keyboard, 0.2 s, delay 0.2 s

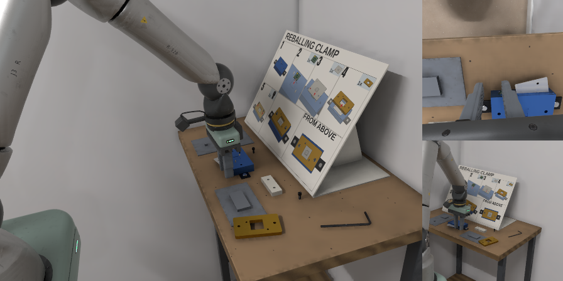R -15 459 704, 1 100 2, -30 -2 95, 25. Camera 482, -5 47 88, 99 11 0

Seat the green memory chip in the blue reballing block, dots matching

> d1 s1 x1
